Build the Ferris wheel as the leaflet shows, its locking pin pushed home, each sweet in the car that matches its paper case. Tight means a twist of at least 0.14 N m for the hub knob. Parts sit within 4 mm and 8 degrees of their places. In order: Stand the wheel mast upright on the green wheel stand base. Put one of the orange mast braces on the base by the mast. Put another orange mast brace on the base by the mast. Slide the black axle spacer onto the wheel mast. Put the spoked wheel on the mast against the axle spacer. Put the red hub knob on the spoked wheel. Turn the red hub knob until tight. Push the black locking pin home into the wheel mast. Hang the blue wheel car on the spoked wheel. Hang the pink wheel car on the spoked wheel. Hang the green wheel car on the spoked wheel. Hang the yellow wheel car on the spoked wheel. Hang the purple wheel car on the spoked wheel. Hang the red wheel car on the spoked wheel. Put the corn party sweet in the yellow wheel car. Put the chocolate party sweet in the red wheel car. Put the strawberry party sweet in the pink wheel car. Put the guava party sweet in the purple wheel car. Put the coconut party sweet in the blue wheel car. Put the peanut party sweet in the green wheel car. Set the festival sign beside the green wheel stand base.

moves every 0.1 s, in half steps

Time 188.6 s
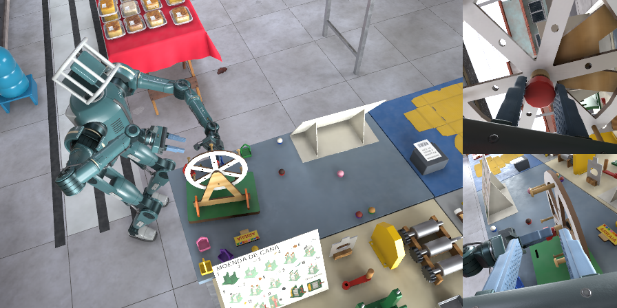C553 R422815502591542498498500400046e324789445 L451848499512496401552586503033e404842616

L500500500510496416500
L500500500512496394500
L500500500512496390500
L500500500514494390500
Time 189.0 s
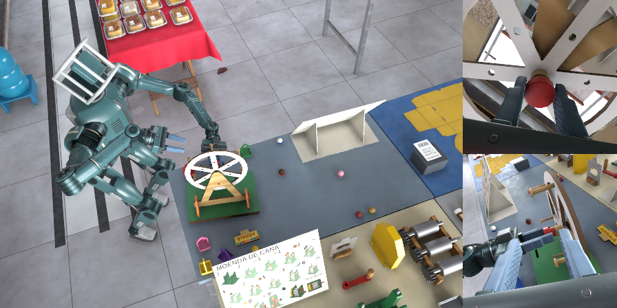C553 R422815502591542498498500400046e324789445 L451848499512496401596527511033e403846616

L500500500514494390500
L500500500512496390500
L500500500512496394500
L500500500497500532500
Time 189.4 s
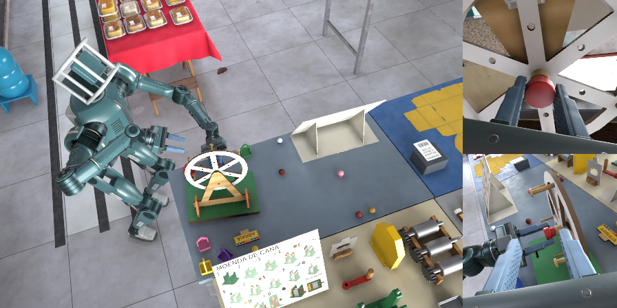C553 R422815502591542498498500400046e324789445 L451848499512496401590459513033e401850615

hold
hold
hold
hold
L500500500502500492500
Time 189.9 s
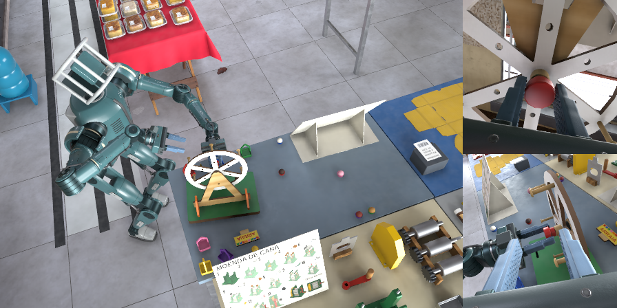C553 R422815502591542498498500400046e324789445 L451848499513496401599492513032e402848616

L500500500502500486500
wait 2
L500500500500500498500
hold
L500500500500500496500
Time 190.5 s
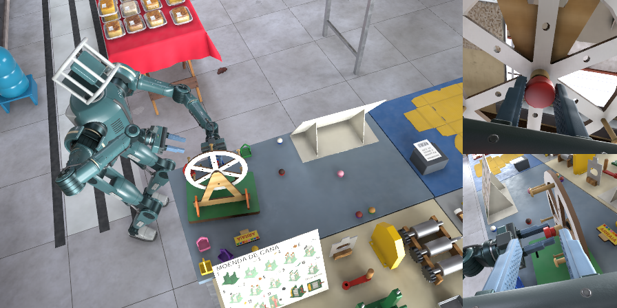C553 R422815502591542498498500400046e324789445 L451848499512496401598486513033e402848615

L500500500502500490500
L500498500502500482500
L500498500502498478500
L500500500502498480500
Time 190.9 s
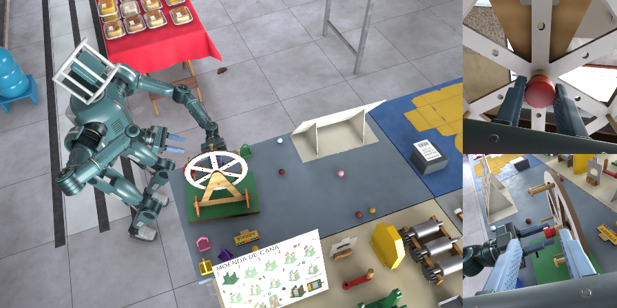C553 R422815502591542498498500400046e324789445 L451848499513496401596476513033e402849615

L500500500502500486500
hold
hold
L500500502500500498514
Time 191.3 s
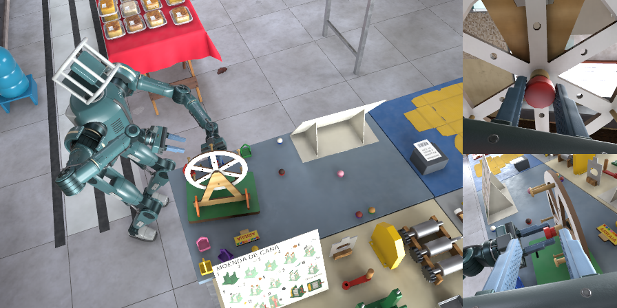C553 R422815502591542498498500400046e324789445 L451848499512496401595471513033e402849615

hold
hold
L500500500
R500502502500500500482 L500500502
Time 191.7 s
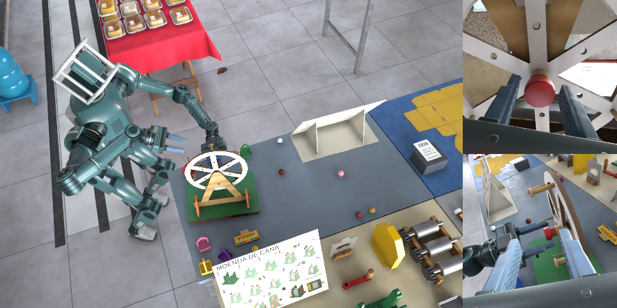C553 R422815502591542498498500400046e324789445 L451848499512496401594470513047e402849615

R500510510502504502500 L498500514
R500524520504510506500 L495500530
R499544538504518512500 L495500550
R499562552508524518500e579458556 L495496564
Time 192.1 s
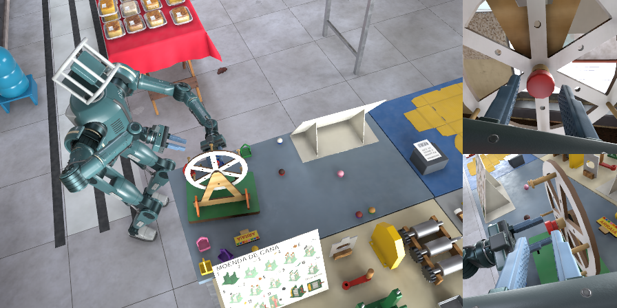C553 R422819506589546493491502400028e331786448 L450848505513496401594470513047e402850622

R499580566510532522500e604456580 L500478570
R498594572513538524500e618468597 L506458570
R498604574513540526500e620488607 L509442566
R498608570515540528500e610510608 L511444560
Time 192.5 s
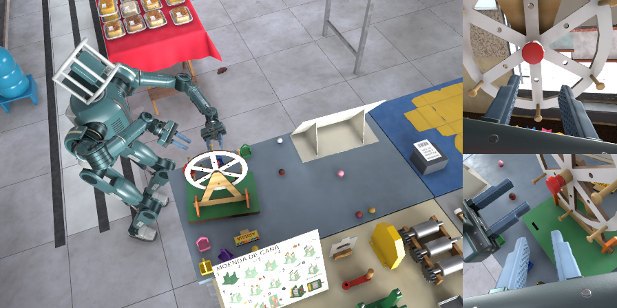C553 R421838521576561476466506406028e354780467 L451841519513496401594470513047e403845636

R497612566515542528500e602530604 L509454546
R497614564515542528500e592550596 L507470530
R497616558515542528500e578564586 L502486512
R495616552515540526500 L500494504
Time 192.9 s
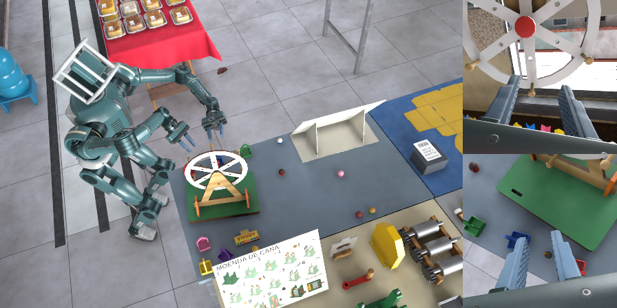C553 R421862534553577464438506422028e373789488 L452834526513496401594470513047e403840642

R497604544513536524500
R499584534510528520500
R499560524506520514500
R498538514504512508500
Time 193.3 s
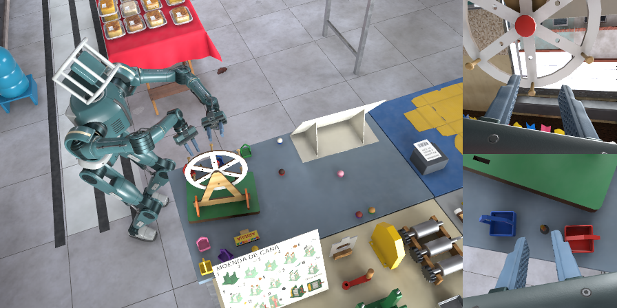C553 R420880542533586460422501437028e381802498 L452834526512496401594470513047e403840642

R500518506502506504500
R500506502
hold
hold
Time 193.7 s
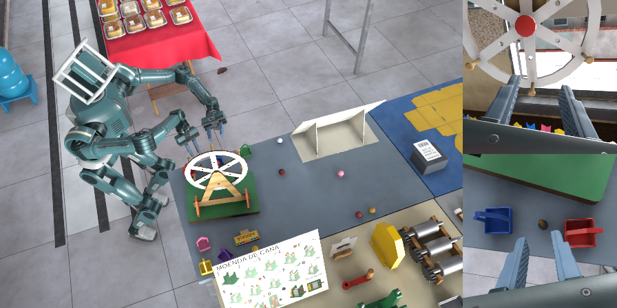C553 R420882543530587460420500439028e382804499 L452834526512496401594470513047e403840642

hold
R502510496
R506524490
R510540484500502498500
R512550482
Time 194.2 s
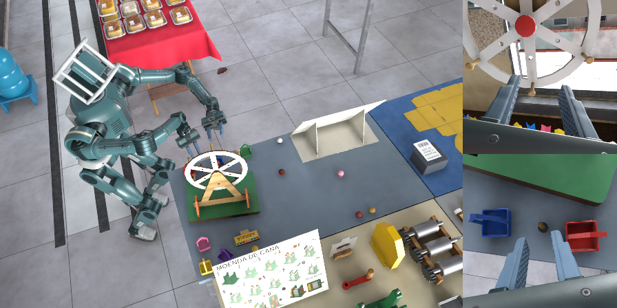C553 R421887541530586460420500440028e382807499 L452834526512496401594470513047e403840642

R512550480
R512544482
R510536484
R508530488
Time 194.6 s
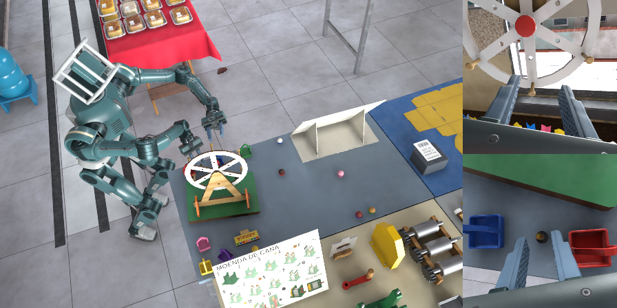C553 R424896537531586460420501440028e383812498 L452834526512496401594470513047e403840642

R508524490
R506520492
R504512496e500498502
Re500494504
